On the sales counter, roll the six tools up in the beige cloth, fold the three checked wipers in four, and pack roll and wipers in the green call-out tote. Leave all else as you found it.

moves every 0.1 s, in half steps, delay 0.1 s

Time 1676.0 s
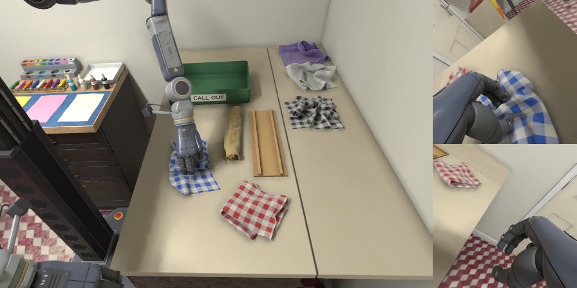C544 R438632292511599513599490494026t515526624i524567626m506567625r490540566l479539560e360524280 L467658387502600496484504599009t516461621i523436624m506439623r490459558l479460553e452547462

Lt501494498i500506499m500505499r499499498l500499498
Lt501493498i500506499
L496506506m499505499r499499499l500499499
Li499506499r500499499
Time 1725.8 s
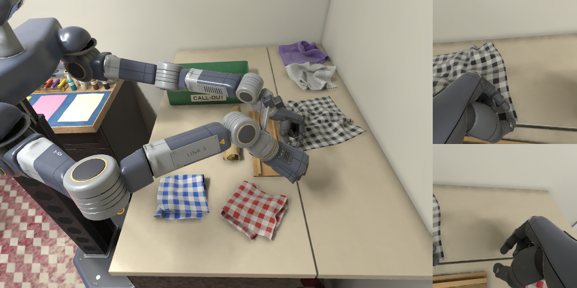C544 R542642370518590540589503454008t515531624i515563625m506544574r490540566l479539560e439596323 L552654402514590458407497462005t515467624i515439626m507456574r490459566l479461560e451616454

L495480520502500500500
R498498504 L495478522502502500500
R500498508 L495478524504504500500
R501500514 L495478528504506500500
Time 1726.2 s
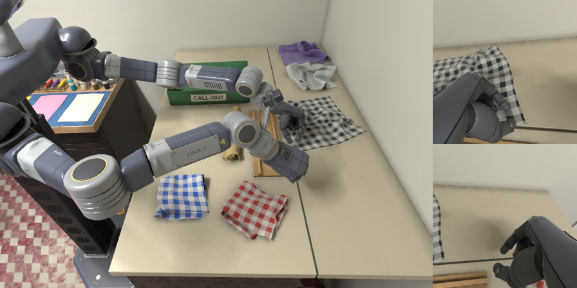C544 R542642370518590540589503454008t515531624i515563625m506544574r490540566l479539560e439596324 L552650406514590460407498463005t515468624i516439625m507456574r490459566l479461560e452615457

R503500520 L495482532504506500500
R505502528 L495486536506508500500
R507504532 L496490540508512500500
R509504532500500498500 L496492544508514500500
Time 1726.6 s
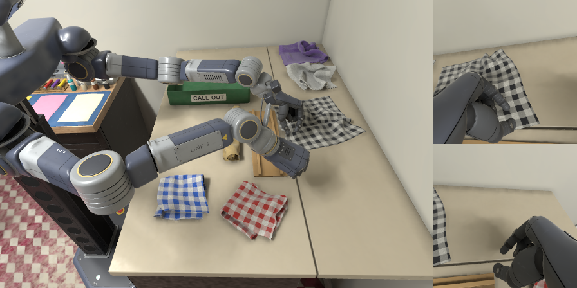C544 R544643374518590540589503454008t515531624i515563625m506544574r490540566l479539560e441596327 L551646413512592463405499467006t515468624i516439625m507456574r490459566l479461560e452615462

R507504532e511502528 L496494546508514500500
R507504532502500500500e513502533 L496496546508516500500
R509504532502500500500 L496496546508516500500
R509504532 L496494546508516500500
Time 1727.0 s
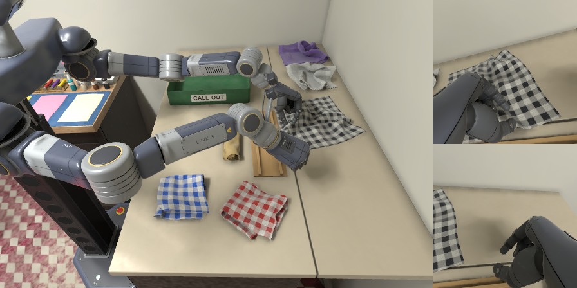C544 R546644382518589541589503454008t515531624i515563625m506544574r490540566l479539560e444597335 L551645424507595469402501480006t515468624i516439625m507456574r490459566l479461560e452616470

R507504532 L496494546510516500500
R507504532 L496494546510516500500
R507504530502500498500 L496496546508516500500
R505506526 L494496546508516500500
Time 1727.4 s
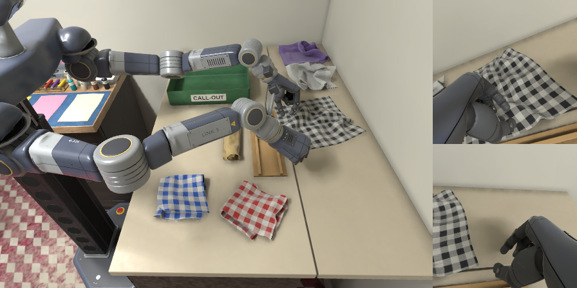C544 R548645388518589541589503455008t515531624i515563625m506544574r490540566l479539560e446598340 L551644433504597474400501491006t515468624i516439625m507456574r490459566l479461560e452615474

R505506524 L496496546510516500500e499484514
R505506522 L496496544508516500500
R503508520 L496496544508516500500
R503508518 L495498538508514500500
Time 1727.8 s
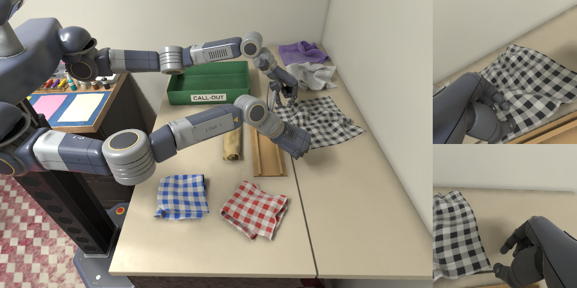C544 R550647394519589542589503455008t515531624i515563625m506544574r490540566l479539560e447600346 L551644444500598480400501503006t515468624i516439625m507456574r490459566l479461560e451613478

R503506516 L495498534506512500500
R503506518 L497502530504508500500
R503508518 L497504526504506500500
R503508518 L495506524504506500500
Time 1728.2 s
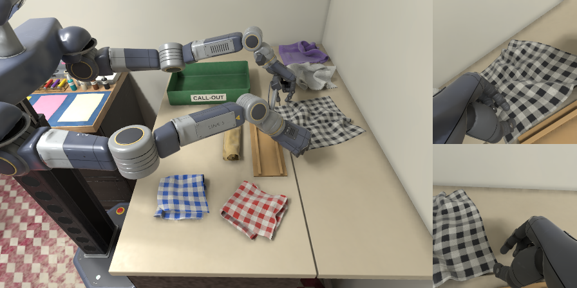C544 R552649398519589542589503455008t515531624i515563625m506544574r490540566l479539560e448602351 L551644452499599485401500513006t515468624i516439625m507456574r490459566l479461560e451612480

R501506516 L495506520504506498500
R501506514 L495506516502504498500
R502504512 L495504514502504500500
R498502510 L496502510
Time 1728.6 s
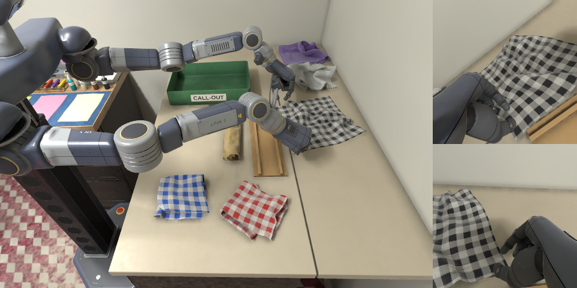C544 R554651403519589542589503455008t515531624i515563625m506544574r490540566l479539560e449604358 L551646457498599487402501517006t515468624i516439625m507456574r490459566l479461560e451612482

R496502504 L496500504
R496500500
hold
hold
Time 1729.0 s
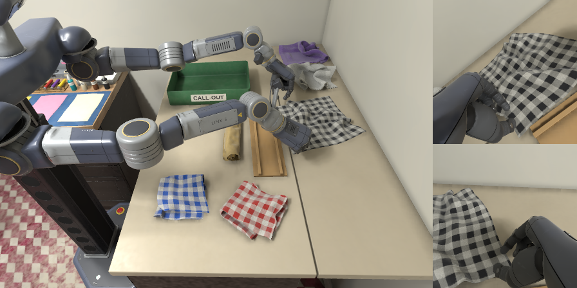C544 R554652404519589542589503455008t515531624i515563625m506544574r490540566l479539560e449604359 L551646458498599488402500518006t515468624i516439625m507456574r490459566l479461560e451612482

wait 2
R494498498
L494496496
R494498496
hold
L496500500
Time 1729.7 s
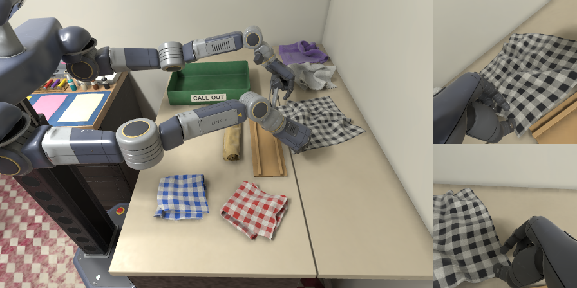C544 R554652404519589542589503455008t515531624i515563625m506544574r490540566l479539560e449604359 L551646458498599488402500518006t515468624i516439625m507456574r490459566l479461560e451612482

R494498500
Lt500501500i500497501m499500501
Lt500510502i500487503m499500512
Lt500526502i503472502m498491532
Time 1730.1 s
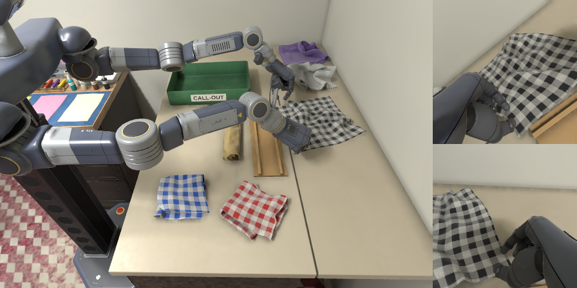C544 R554652403519589542589503455008t515531624i515563625m506544574r490540566l479539560e449604358 L551646458498599488402500518007t515468625i516437626m506456575r490459566l479461560e451612482

Lt501534501i505466500m499463547
Lt501534497i507471497m500442539
Lt500522496i506481496m502446519
Lt500512497
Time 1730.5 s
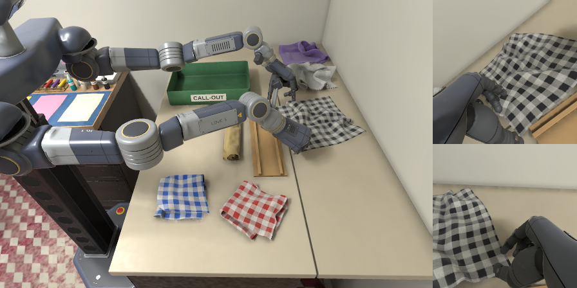C544 R554652403519589542589503455008t515531624i515563625m506544574r490540566l479539560e449604358 L551646458498599488402500518071t515501626i520403627m504426622r490459566l479461560e451612482

hold
hold
Lt500499500i500499500m500501500
Lt500491501i500508500m500510500
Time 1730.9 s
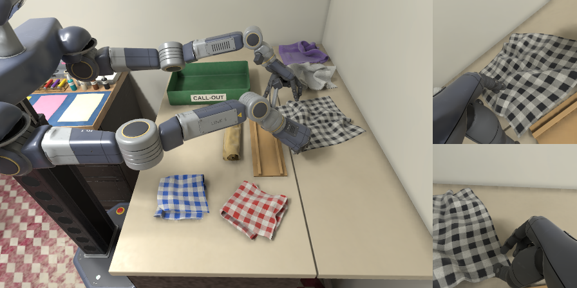C544 R554652403519589542589503455008t515531624i515563625m506544574r490540566l479539560e449604358 L551646458498599488402500518096t515512623i523397625m507394625r490459566l479461560e451612482

Lt500487501i500511500m500513500
Lt500485501i500511500m500512500
Lt500487500i500510499m500512500
Lt500487500i500512500m500512500
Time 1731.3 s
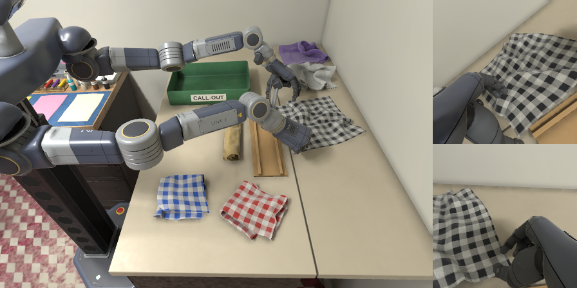C544 R554652403519589542589503455008t515531624i515563625m506544574r490540566l479539560e449604358 L551646458498599488402500518075t515498624i523408625m507407625r490459566l479461560e451612482

Lt500486500i500512500m500512500
Lt500487500i500513500m500512500
Lt500489500i500512500m500512500
Lt500491500i500512500m500512500
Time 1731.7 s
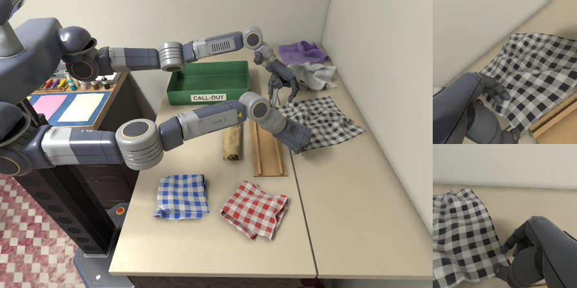C544 R554652403519589542589503455008t515531624i515563625m506544574r490540566l479539560e449604358 L551646458498599488402500518041t515481624i523426625m506424625r490459566l479461560e451612482

Lt500492500i500505500m500505500
Lt500498500i500504500m500505500
Lt500497500m500503500
Li500502500m500502500
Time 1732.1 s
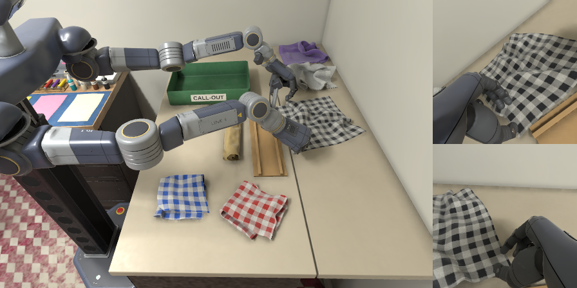C544 R554652404519589542589503455008t515531624i515563625m506544574r490540566l479539560e449604358 L551646458498599488402500518028t515475624i523432625m506431625r490459566l479461560e451612482

Lt500492498i500505499m500504499r500500499l500500498
Lt500497500i500502500m500502500r500501500l500501500
Lt500492498i500504499m500505499r500500499l500500498
L496500498t500503501i500498501m500499501r500500501l501500501
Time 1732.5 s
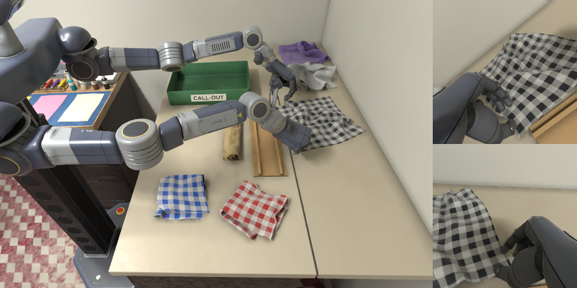C544 R554652404519589542589503455008t515531624i515563625m506544574r490540566l479539560e449604358 L551646458498599488402500518020t515470624i523436625m506435625r490460565l478461559e451612482

R496500500 L496502500
L496502500
L494502500i500499500
R494500500 L494502500
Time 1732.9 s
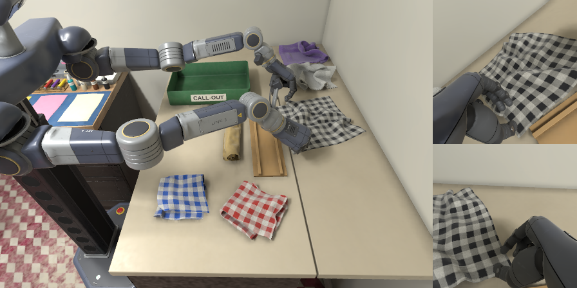C544 R554652404519589542589503455008t515531624i515563625m506544574r490540566l479539560e449604359 L551647458498599488402500518024t515472624i523434626m506434626r490460566l479461560e451612482

L496504500
R496500500 L496502498500502500500
R496500500 L496502498
L496502500
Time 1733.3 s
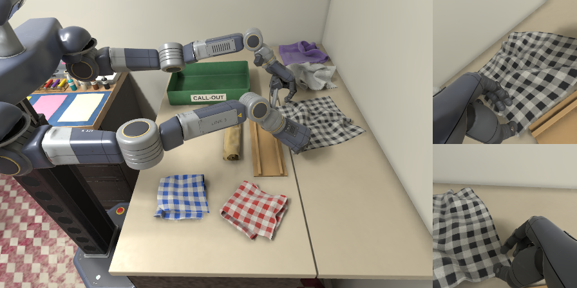C544 R554652404519589542589503455008t515531624i515563625m506544574r490540566l479539560e449604359 L551648458498599488402500519024t515473624i523434626m506434626r490460566l479461560e451612481

L496502500
R496500500 L496502500
L496502500
R494500500500498502500 L494502500
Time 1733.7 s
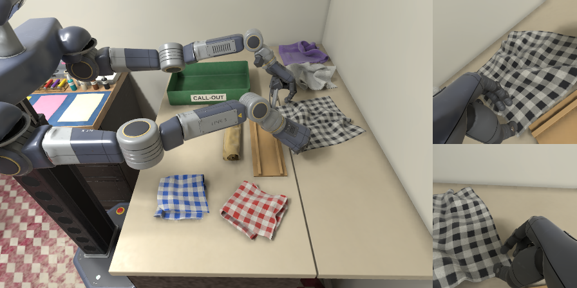C544 R554653404519589542589503455008t515531624i515563625m506544574r490540566l479539560e449604359 L551649458498599488402500519024t515473624i523434626m506434626r490460566l479461560e451613481

R494500500 L494502500
R494500500500500500500 L496502500
R496500500 L496502500
L496502498
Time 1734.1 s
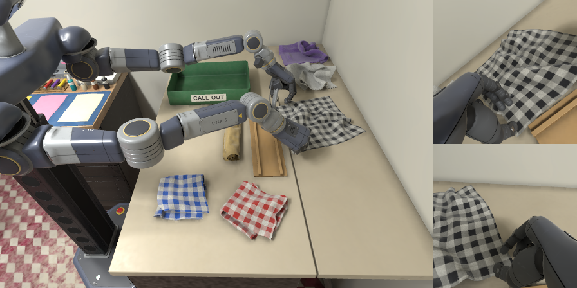C544 R554653405518589542589503455008t515531624i515563625m506544574r490540566l479539560e449605361 L551650458498599488402500519024t515473624i523434626m506434626r490460566l479461560e450613481

L496504498
R494498500
R494500502 L494502500
L494502500
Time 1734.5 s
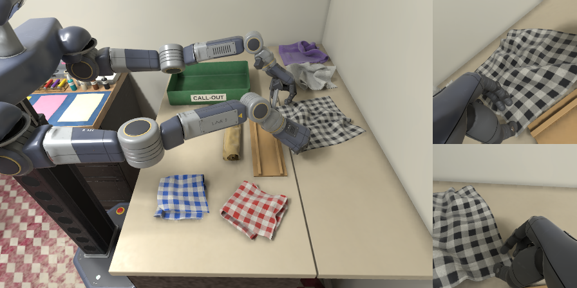C544 R554653405518589542589503455008t515531624i515563625m506544574r490540566l479539560e449605361 L551651458498599488402500519024t515473624i523434626m506434626r490460566l479461560e450614481

R494500500 L496504500
R494502500 L496504500
R496504498 L496506498
R496504498 L496506500
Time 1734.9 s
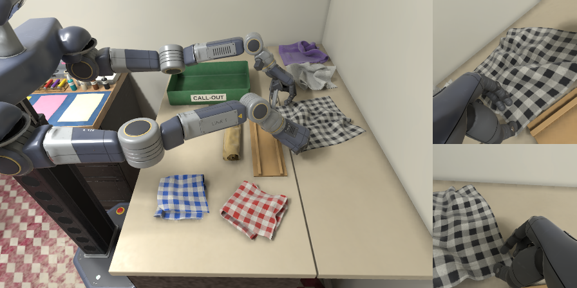C544 R554654405518589542589503455008t515531624i515563625m506544574r490540566l479539560e449605361 L551652459498599488402500519024t515473624i523434626m506434626r490460566l479461560e450614481

R494504500 L494508500
R494504500 L494508500
R494506498 L496508498
R494506498 L496506498
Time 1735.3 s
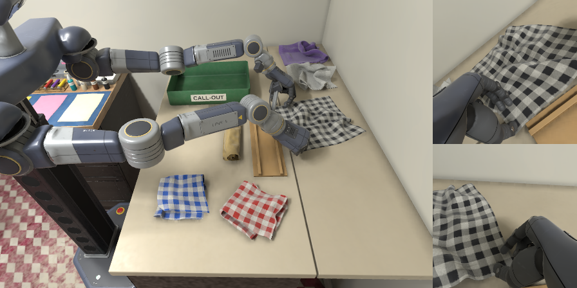C544 R554655405518589542589503455008t515531624i515563625m506544574r490540566l479539560e449606361 L551654459498599488402500519024t515473624i523434626m506434626r490460566l479461560e450615481

R494506498 L494506498
R494504498 L494506500
R494504500 L496508500
R494504498 L496506500
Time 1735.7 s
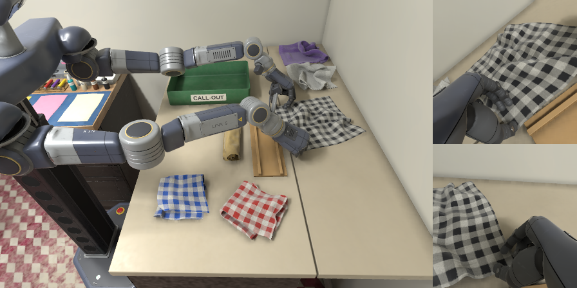C544 R554657405518589542589503455008t515531624i515563625m506544574r490540566l479539560e449607361 L551656459498599488402500519024t515473624i523434626m506434626r490460566l479461560e450616481

L494504498
hold
hold
R496500500i500501500
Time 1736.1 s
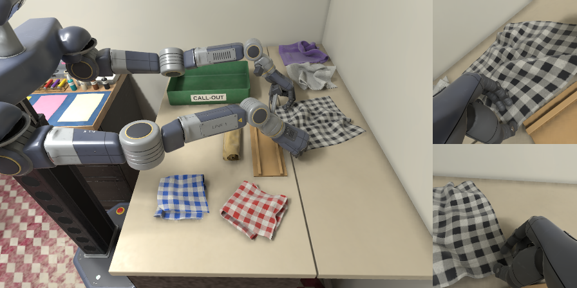C544 R554657405518589542589503455008t515531624i515563625m506544574r490540566l479539560e449607361 L551657459498599488402500519024t515473624i523434626m506434626r490460566l479461560e450617481

L496500498
R496502500 L496502498
R496502500 Lm500499500
R494504500 L496504498
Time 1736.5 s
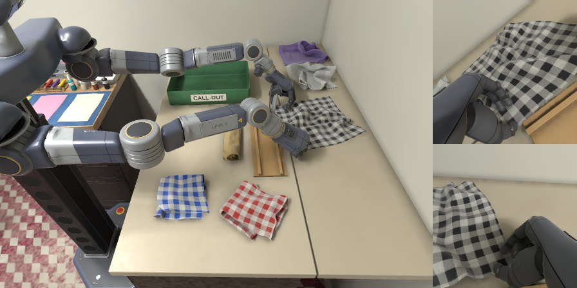C544 R554658405518589542589503455007t515531624i516562625m506544574r490540566l479539560e449607362 L551657458498599488402500519024t515473624i523434626m506434625r490460566l479461560e450617481

Ri499502501 Lm500499500
R496504500 L494504500
Ri499502501
L496506500m500498500
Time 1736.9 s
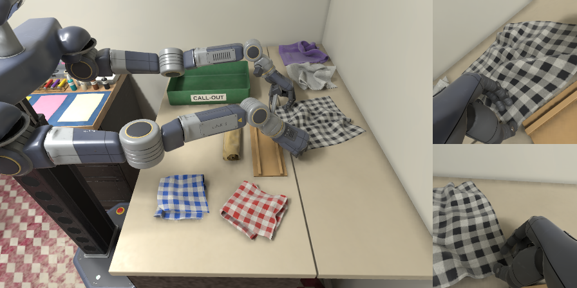C544 R554658405518589542589503455007t515531624i515562625m506544574r490540566l479539560e449607362 L551657458498599488402501519024t515473624i523434626m506434625r490460566l479461560e450617481

Ri499504500
hold
R496506500 Lm500499501
Ri499504501
hold
Rt500503499i500499500l500500499
Rt501508498i501494498m500500497r500500497l500500498 Lt500499500i500501500
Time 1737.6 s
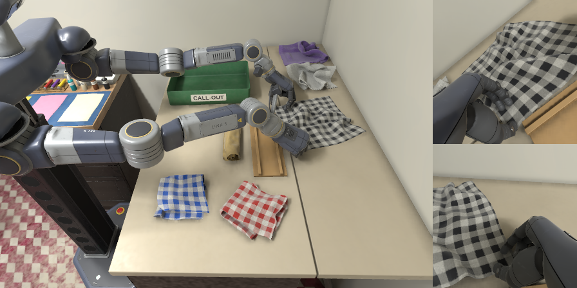C544 R554658405518589542589503455007t515531624i515562625m506544574r490540566l479539560e449608363 L551657458498599488402500519024t515473624i523434626m506434625r490460566l479461560e450617481

Rt501513496i502489496l501500497 Lt500495500i500506500m500503501
Rt501515496i502487496m500500497r500500497 L496508500
Rm500500497r500500497l501501497 Li500506500m500504501
R496500500t500502500i500499500m500500497r500500497 L494506500t500496500i500506500m500504501
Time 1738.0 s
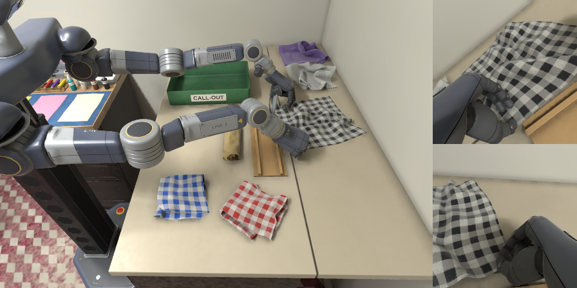C544 R554658406518589542589503455000t517542621i517553622m506544571r490540563l479539557e449608363 L551657458498599488402501519015t515468624i523440626m506437625r490460566l479461560e450617481

R496502500t499498501i499502501m500500497r500500497l500500498 Lt500496500i500506500m500504501
Ri500501501m500500497r500500497l500500498 Lt500496500i500506500m500504501
R496504502t499501500i500499500m500500497l500500498 L494508500t500496500i500507500m500504501
R496506502t500503499i501497499m500500497r500501497l500501498 Lt500495500i500507499m500504500
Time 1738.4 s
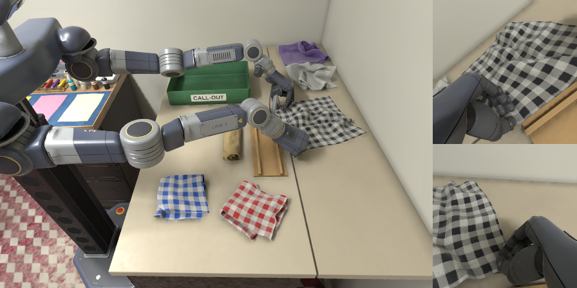C544 R554658405518589542589503455000t516541622i517554623m506544568r490540560l479540554e449608363 L551657458498599488402501519006t515465624i524445626m506443625r490460566l479461560e450617481

Rt500505498i501495498m500500497l500501498 Lt500495500i500507499m500504501
Rt500507498i501493498m500500497 Lt500495500m500504501
Rt500508497i501492497m500501498r499501499l500501498 Lt500494500i500503499m500504501
Rt500508497i501492497m500501498 Lt500492499m500499500
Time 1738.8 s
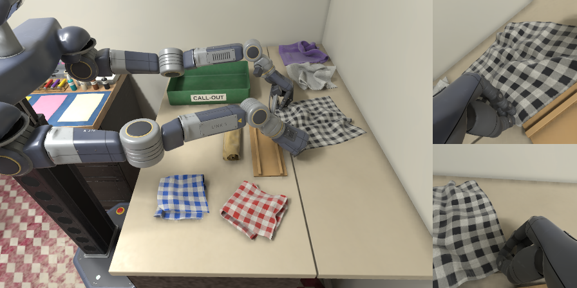C544 R554658406518589542589503455000t516543622i517553623m507544564r490541557l479541552e449608364 L551657458499599488402501519000t515463625i524453625m506447626r490460566l479461560e450617481

Rt500509497i501491497r499501499l500501499 Lt500493498i500502500m500502499
R496508500r500501499 Lt501486495i498504498m499506497r500500498l500500498
Lt502481493i497507497m499510496r500500497
Rt501510496r500501499 Lt502480492i497507497m499511496l500500497
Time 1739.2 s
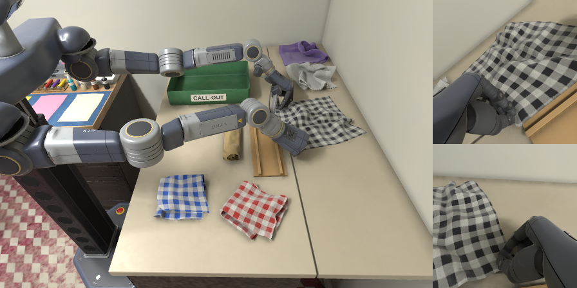C544 R554658406518589542589503455000t516543622i517552623m507545562r490542556l478542551e449608364 L551657458499599488402501519000t515460625i523454624m506446625r490460564l479461558e450617481

R496508500i502490496 Lr500500497l501500497
Lr500500497
Ll501499498
R496506500 Lr500500497l500500498
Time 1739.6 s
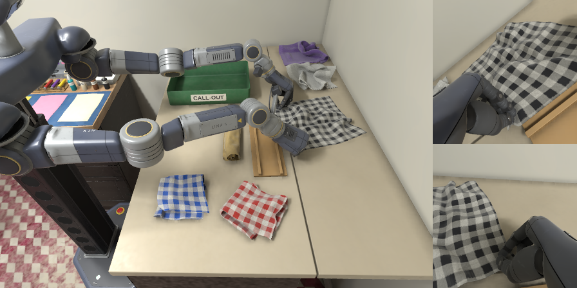C544 R554658406518589542589503455000t516543622i517552623m507545562r490543556l478542551e449608364 L551657458498599488402501519000t515459625i523455624m506448625r490460561l479460555e450617481

Ll500500498
L496510502r500500497l500500498
Ll500499498
Lr499499498
Ll500499499
R496508500 Ll500499499
Lr500499499
Ll500499499
Lr500499499
Lr500498499
hold
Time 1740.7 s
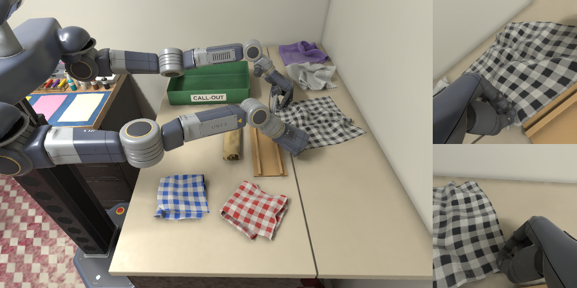C544 R554658406518589542589503455000t516543622i517552623m507545562r490543556l478542551e449608364 L551657458498599488402501519000t515459625i523455624m506448625r490457556l478458551e450617481

R496506500
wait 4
L496508502
R496502500 L496506502
R496500500 L496504500
R496496500 L496500500
R494492500 L496496502
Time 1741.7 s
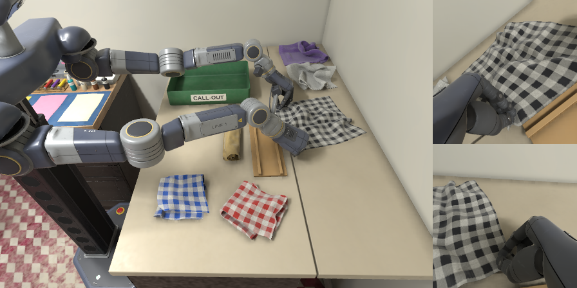C544 R554658406518589542589503455000t516543622i517552623m507545562r490543556l478542551e449608364 L551657458498599488402500519000t515459625i523455624m506448625r490457556l478458551e450617481

R494490500t500508498i501492497 L496494500
R494488498t500510497i501491496 L494490500
R492488500t499497502i499503502m500498512r500497510l501497509 L494488500
Rt499500502i499501502
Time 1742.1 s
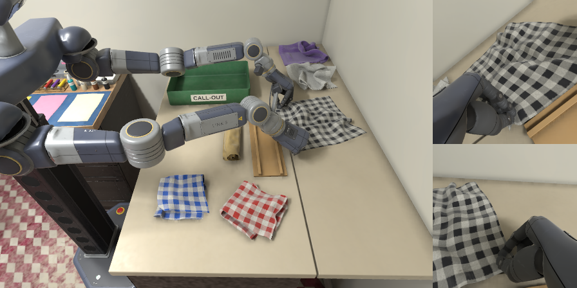C544 R554656406518589542589503455000t516543623i517553624m507545563r490543556l478542551e449607363 L551656459498599488402500519000t515459625i523454624m506448626r490457556l478458551e450617481

hold
R494498498i501496500 Li497507497
Rt501505498i501494498m500501500
Rt501512495i502487495m500500497r500501498l500501498
